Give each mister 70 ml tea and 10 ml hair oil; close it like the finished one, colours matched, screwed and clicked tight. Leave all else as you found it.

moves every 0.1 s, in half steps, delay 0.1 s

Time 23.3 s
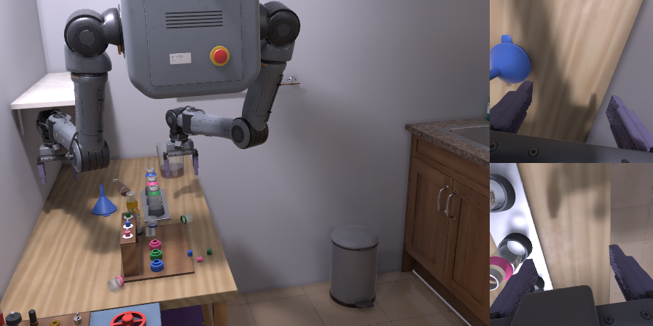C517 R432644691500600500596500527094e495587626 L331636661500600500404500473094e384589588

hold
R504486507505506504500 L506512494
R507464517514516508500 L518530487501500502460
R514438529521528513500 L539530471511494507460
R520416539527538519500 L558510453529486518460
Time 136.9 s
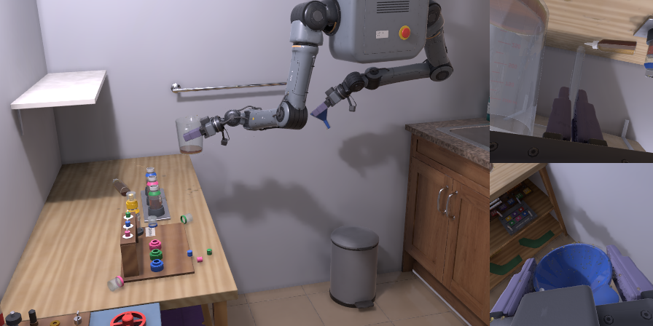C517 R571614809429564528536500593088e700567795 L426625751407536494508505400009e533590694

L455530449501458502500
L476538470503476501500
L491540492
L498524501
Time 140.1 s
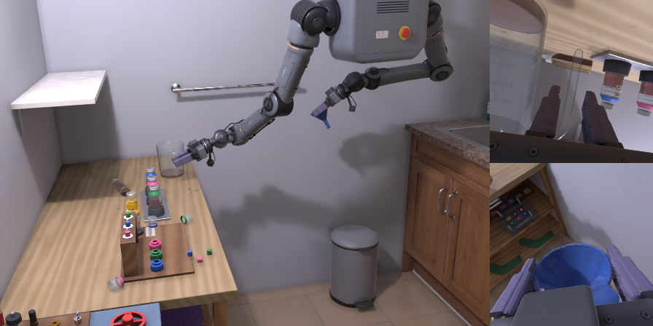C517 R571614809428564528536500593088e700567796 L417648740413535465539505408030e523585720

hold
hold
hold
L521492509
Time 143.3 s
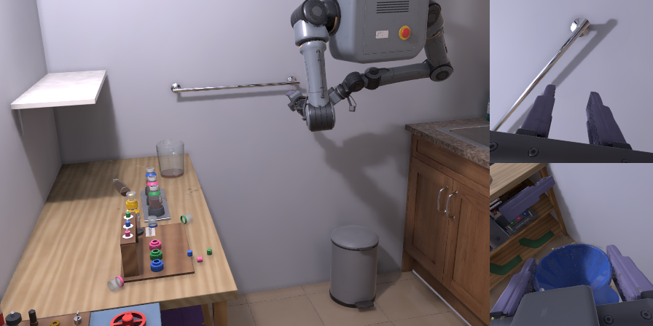C517 R571614809428564528536500593088e700567796 L546597817481501598554584510041e555588673

L507498505499504498500
hold
L497500499500500500500
L500500500 B500501501
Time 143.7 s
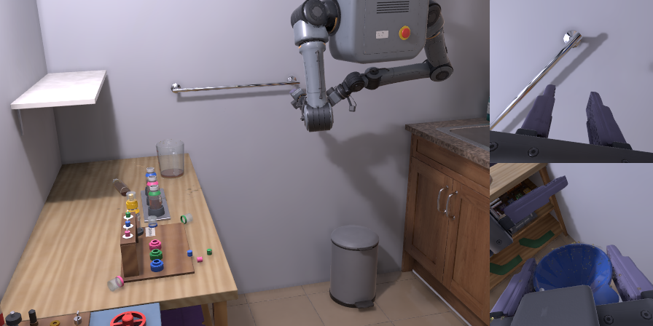C517 R571614809428564528536500593088e700567796 L548597818484502599556582507041e555588674

B502505504
B506512511
B510521519
B514529526
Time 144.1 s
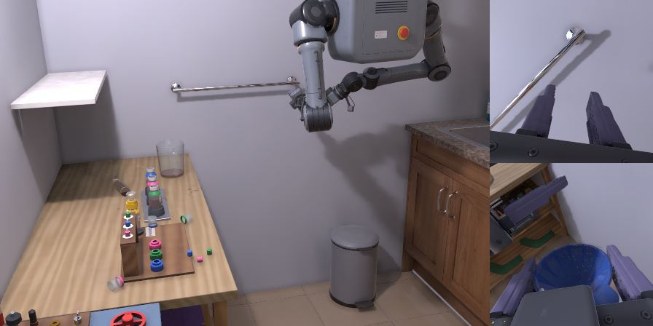C517 R568614809428564527535500594088e696567797 L545597817482502598557582508041e553588673

B517537532
L497500499 B520544539
B522550544
B524554548
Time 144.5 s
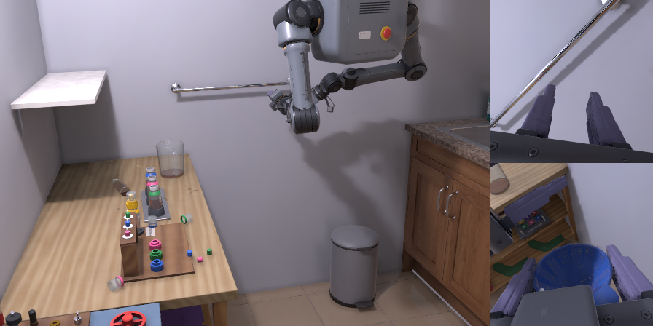C517 R536614803425564518524500597088e661567807 L513597809471502596555582515041e535588665

B526558551
B527561554
B527562554
B526561554
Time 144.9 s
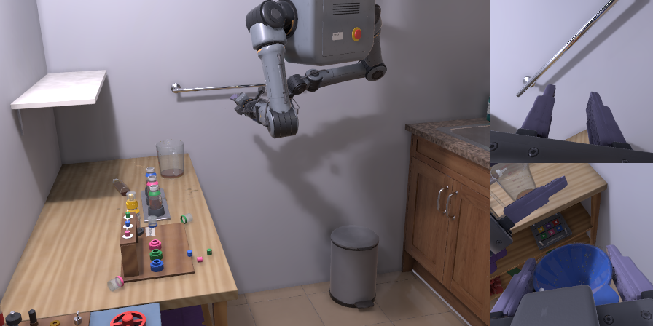C517 R500614792424564508510500600088e628567813 L475597794458502591552582522041e520588657

B526560553
B525557550
B523553546
B521547542
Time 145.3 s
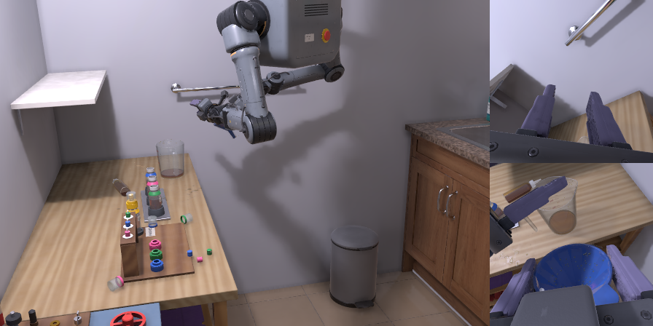C517 R455614769423564494492500600088e573567812 L431596767442502582547582531041e498588638

B518541537
B515534530
B512526523
B509518516
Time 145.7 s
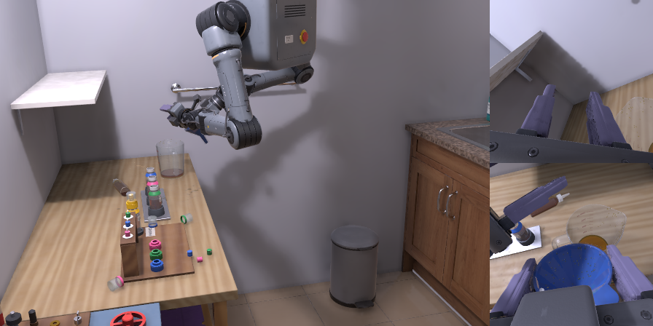C517 R431614752425564486481500598088e546567808 L407597747434502575544582536041e489588627

B505509509
hold
hold
hold
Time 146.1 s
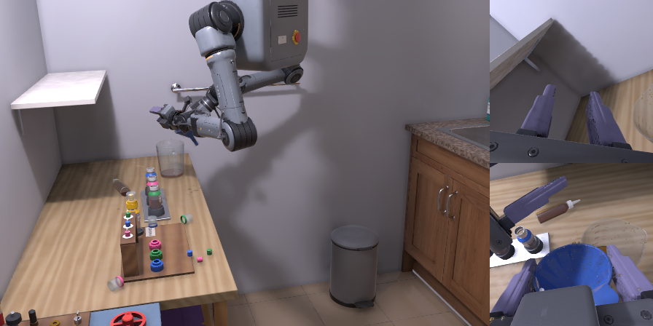C517 R427614748425564484479500598088e542567808 L403597743432502574543582537041e487588626

hold
hold
hold
R489488509492510498500 L483508494
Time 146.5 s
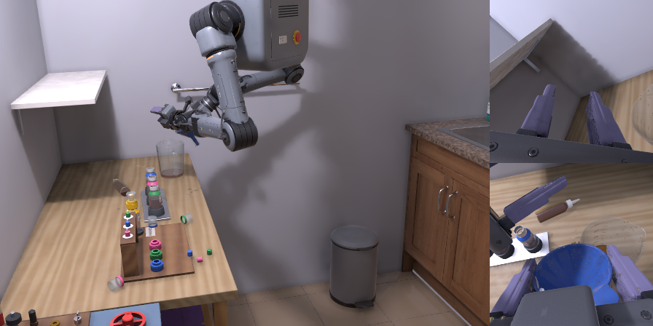C517 R427614748425564484479500598088e542567808 L403597743432502574543582537041e488588626

R473476518481524495500 L465520487
R452470529470538492500 L459536484
R441474538460548490500 L467552486
R435488544454554492500 L502564499
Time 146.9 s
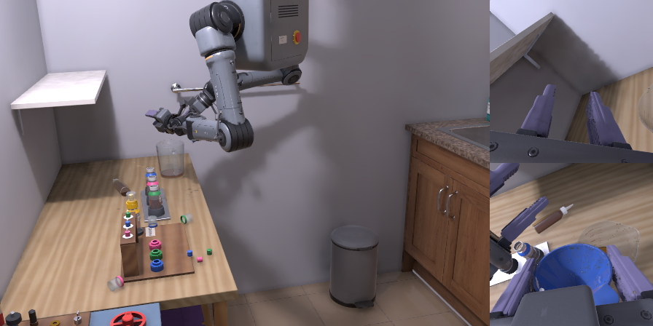C517 R419609753425565489501518598088e536569805 L396603740432502573543582537041e483589626

R433504545452558493500 L534566511
R435512544453560494500 L545554514
R433512545454560496500e458530455 L531536510
R433508545453558499500e456526454 L513518506
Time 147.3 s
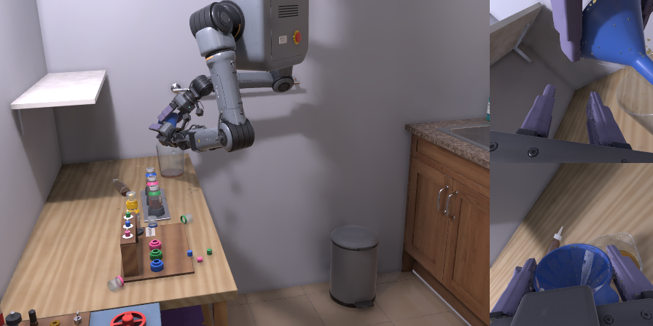C517 R407610762425567497538546580088e530575798 L401614742432502573543582537041e485589628

R435504544456556500500e456524451
R450500533466546501500
R466498521478532501500 L501500497
R484498512488516500500
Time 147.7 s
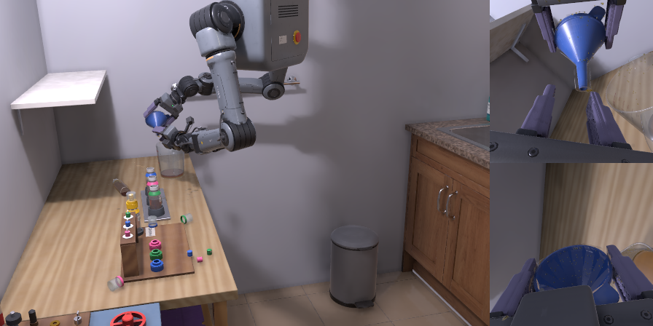C517 R392611771427568507565566538088e519581786 L403617743432502573543582537041e486589629

hold
hold
R503500501501500502500
hold
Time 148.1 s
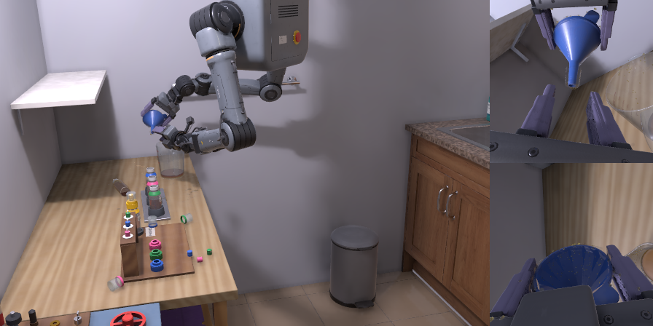C517 R391611772427568508566568532088e519581786 L403617743432502573543582537041e486589629

R500500500500500500500
hold
hold
hold
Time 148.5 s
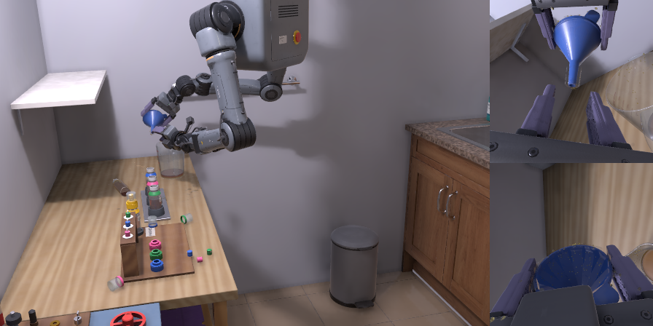C517 R391611772427568508566568532088e519581786 L403617743432502574543582537041e486589629

L501500502
hold
hold
hold
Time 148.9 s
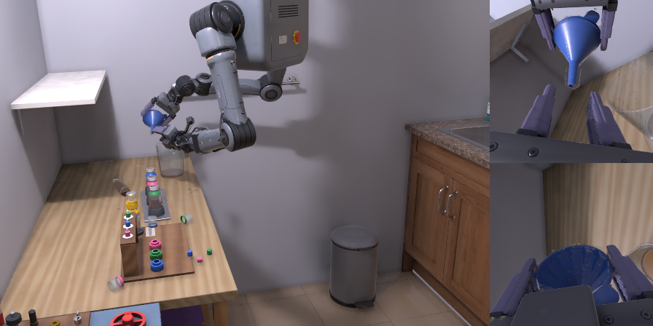C517 R391611772427568508566568532088e519581786 L403617743432502574543582537041e486589629

L488498519498492497500
L474496535494486494500
L466496545495488496500
R500500500 L462500538
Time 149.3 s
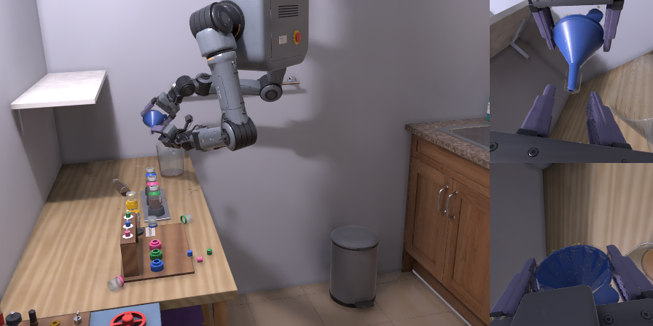C517 R391611772427568508566568532088e519581786 L401616747429505570543582538041e487590635

L465502531499498498500e470508536
L472502527
L484502516
L493502504
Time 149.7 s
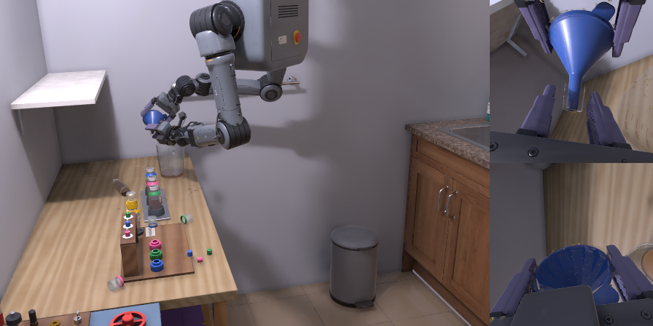C517 R391611772427568508566568532088e519581786 L393616755427506568543582538041e481591645

hold
L500500500500500500496
hold
hold
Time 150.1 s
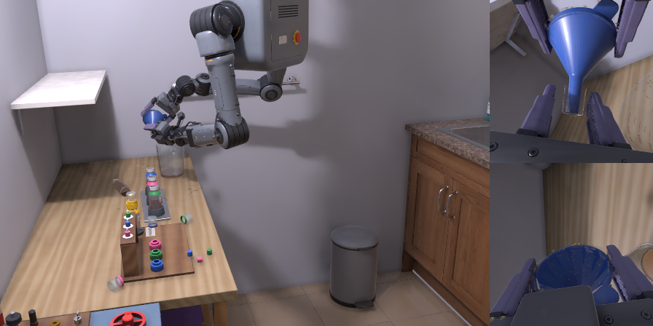C517 R391611772427568508566568532088e519581786 L392617755427507568543582538041e481592645

hold
L500500500500500500496
hold
L500500500500500500496
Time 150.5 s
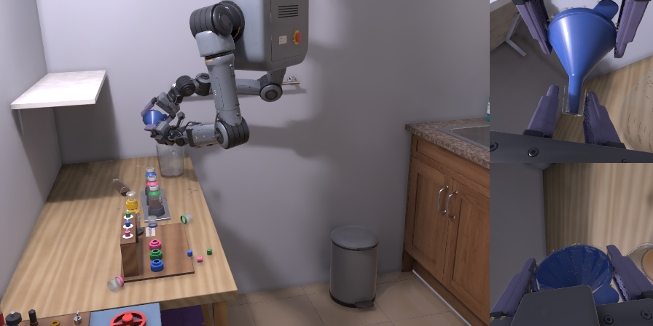C517 R391611772427568508566568532088e519581786 L392617755427507568543582538033e481592645

hold
L500500500500500500496
hold
L500500500500500500496
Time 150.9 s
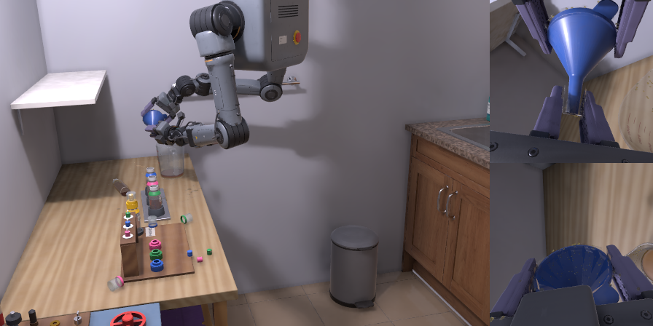C517 R391611772427568508566568532088e519581786 L392617755427507568543582538025e481592645

hold
L500500500500500500496
hold
L500498500500500500496
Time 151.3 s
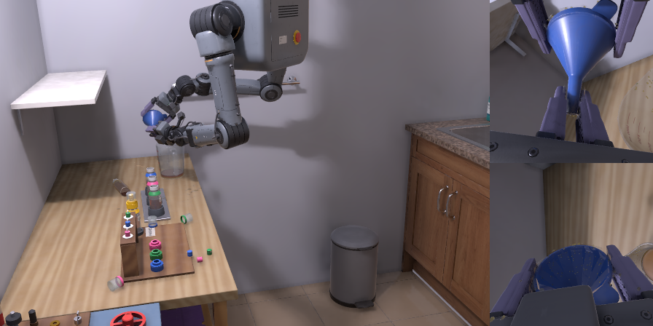C517 R391611772427568508566568532088e519581786 L392617755427507568543582538017e481592645

hold
R500502500500500500497
hold
L500500500500500500496
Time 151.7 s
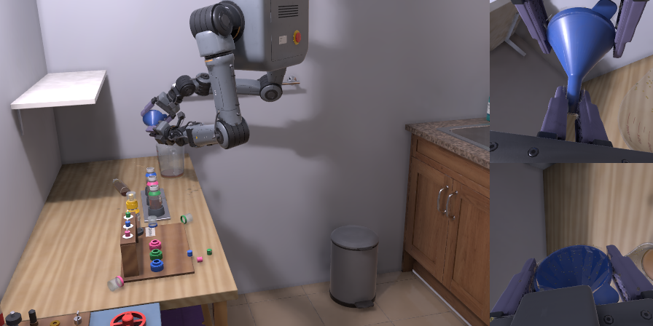C517 R391611772427567508566568532088e519581786 L392617755427507568543582538016e481592645

hold
hold
hold
hold
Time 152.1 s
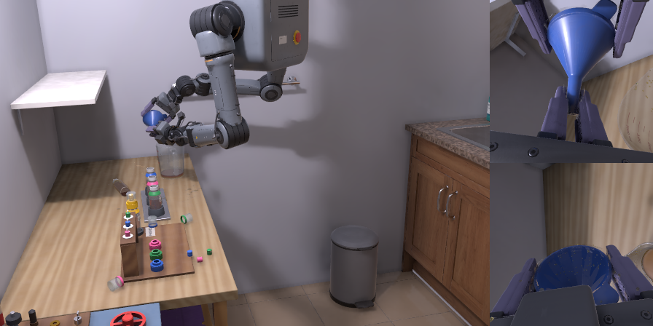C517 R391611772427568508566568532087e519581786 L392617755427507568543582538016e481591645

L500498500
hold
R500500500502500499507
hold
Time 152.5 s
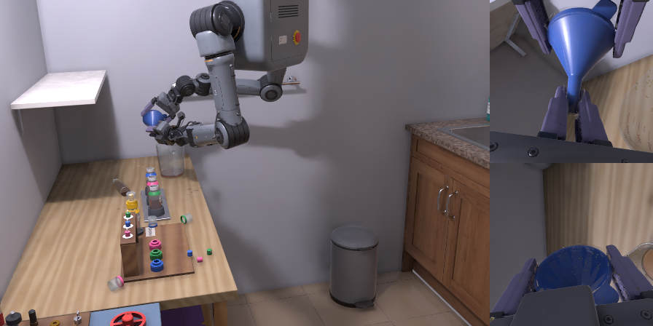C517 R391611772427568508566568532087e519581786 L392617755427507568543582538016e481591645

hold
hold
hold
hold
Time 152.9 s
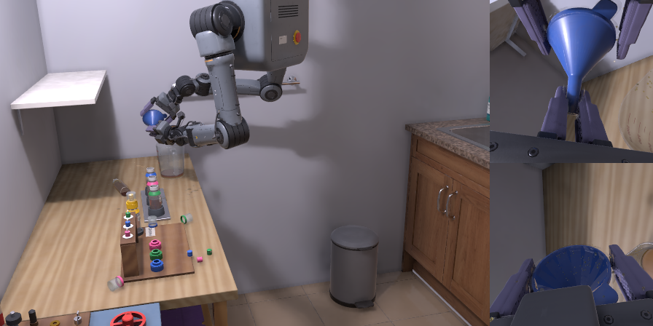C517 R391611772427568508566568532094e519581786 L392616755427507568543582538016e481591645

hold
hold
hold
hold
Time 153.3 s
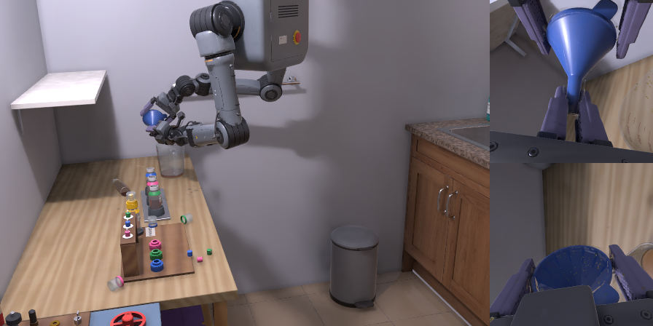C517 R391611772427568508566568532094e519581786 L392617755427507568543582538016e481591645

R507492501
R522478499
R537468497
R546458497e534504504
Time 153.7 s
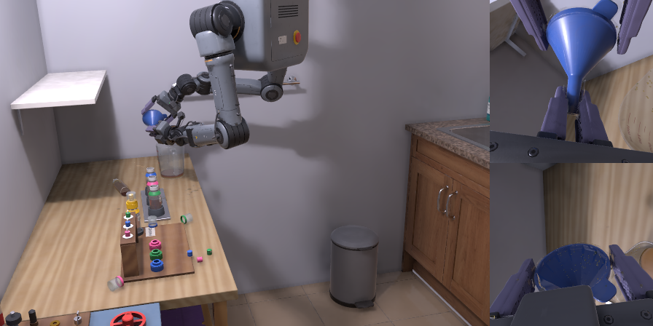C517 R394608772427568508566568532094e522582786 L392617755427507568543582538016e481591645

R547456494e533504502
R539462496e526506497
R528474496
R513488499
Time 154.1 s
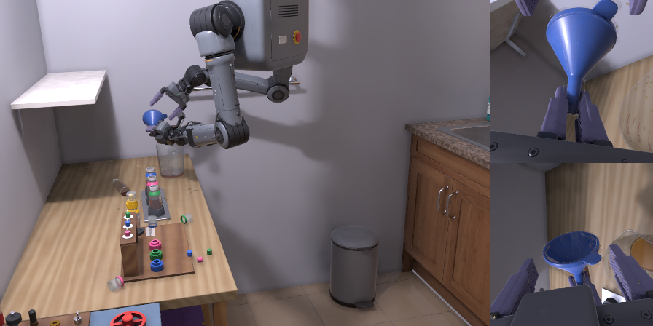C517 R403600771427568508566568532094e527582786 L392617755427507568543582538016e481591645

hold
hold
hold
L490506478484502509500
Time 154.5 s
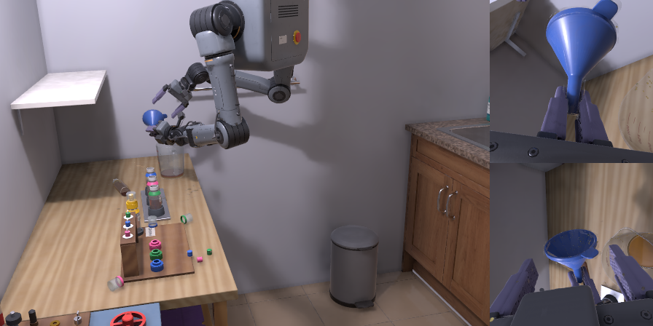C517 R405598771427568508566568532094e528583785 L392617755427507568543582538016e481591645

L481512454466504517500
L469516428449508524500
R499500498 L462520413434512530500
L460522405429518533500e440484398
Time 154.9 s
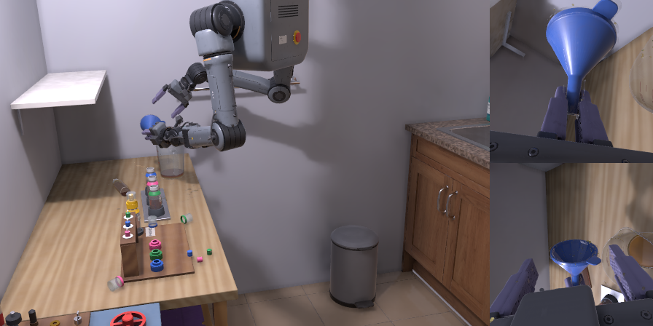C517 R405598771427568508566568532094e528583785 L387619743428517567531595509016e475591630

L459522404430522535500e433476398
L459522404432524534500e430466402
L460522405431526532500
L460522405433530531500
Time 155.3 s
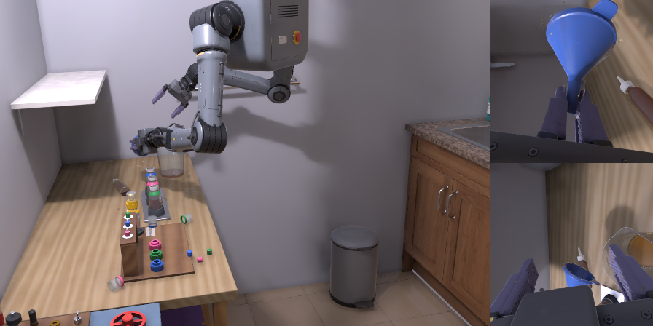C517 R405598771427568508566568532094e528583785 L378624722433535565502589455016e459584608

L459522404434534530500
L461522403434538530500
L461522403436542529500
L461522403440544527500
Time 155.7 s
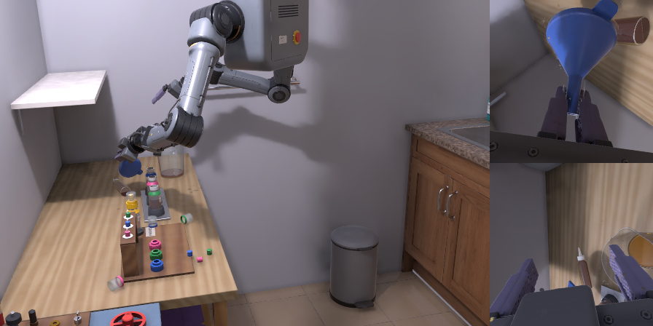C517 R405598771427568508566568532094e528583785 L371629703439550561471558424016e448573595

L462522404441546526500e430412450
L463524411445546524500
L467528422452542520500
L482536453472526511500
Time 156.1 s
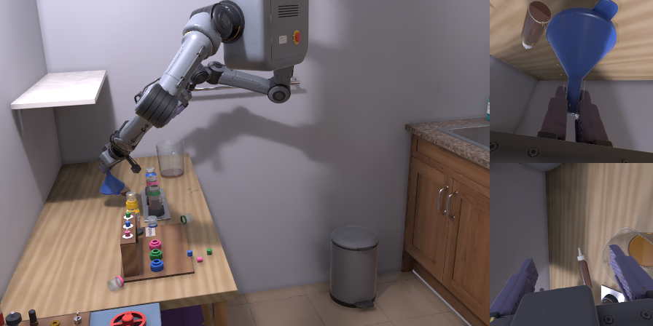C517 R405598771427568508566568532094e528583785 L362634682447564555436513424016e433555584

L495540482
L503528501
L501508502
hold
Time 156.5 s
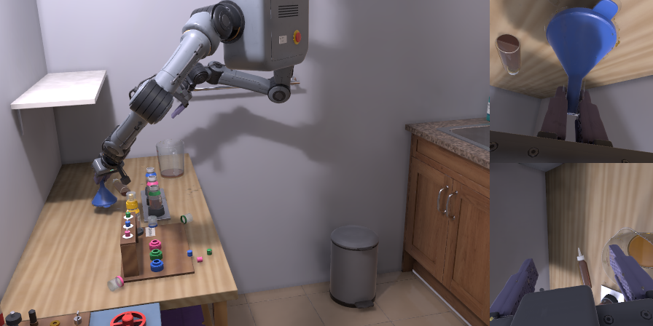C517 R405598771427568508566568532094e528583785 L360641675450568553427500432016e431554584

hold
L499516503
L496532505
L497534506
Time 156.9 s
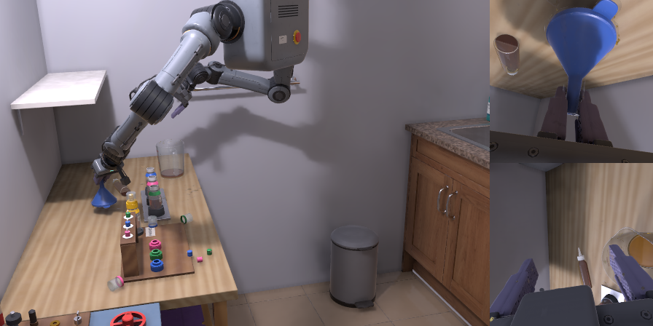C517 R405598771427568508566568532094e528583785 L359643676450568553427500431016e432557586

L498528504
L498522501
L498518501498500501522
L500510500
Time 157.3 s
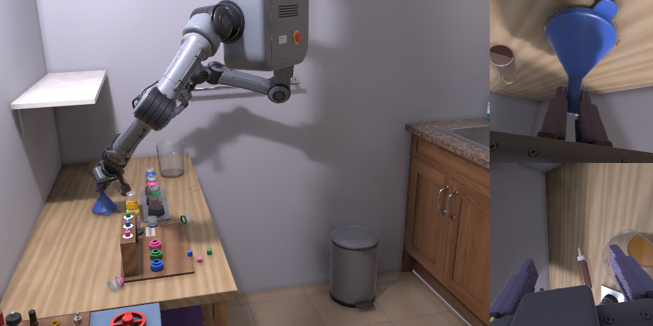C517 R405598771427568508566568532094e528583785 L359649676450568553427500431016e432560589

hold
hold
hold
hold
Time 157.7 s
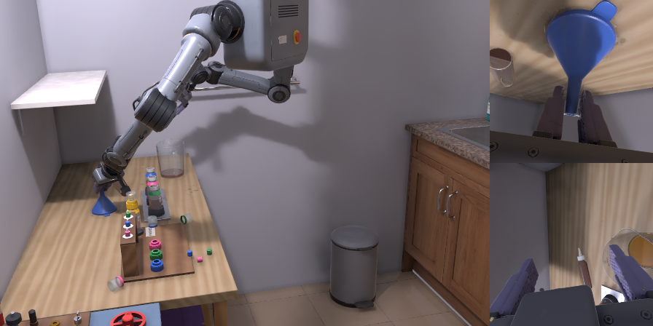C517 R405598771427568508566568532094e528583785 L359650676450569553427499431036e432560589

hold
hold
L511484487
L523468476
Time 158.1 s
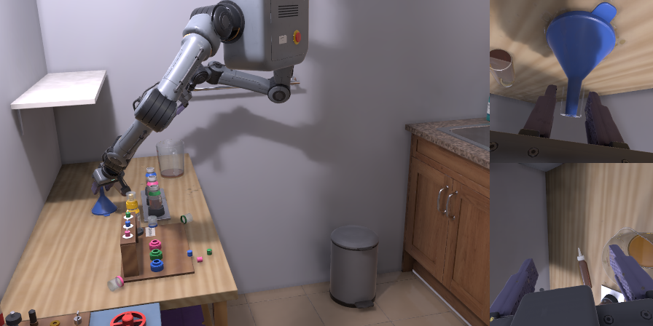C517 R405598771427568508566568532094e528583785 L359650676450568553427500431038e433559587

L524464470
L521470477
L514482488
hold
